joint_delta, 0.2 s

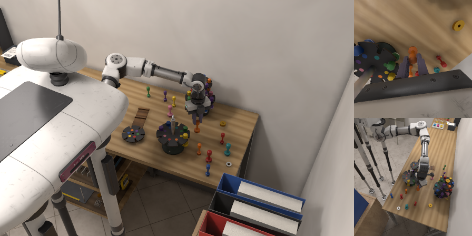R joints -25 103 100 99 -103 -77 -121, 714 -214 115, -2 -4 -100, 77 -64 1, 21. Torso joints 688. Base. Camera -402 -706 1256, 65 35 -68, 48 -88 0

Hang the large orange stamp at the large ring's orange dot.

R482520451559440499455490 T498 B500500500
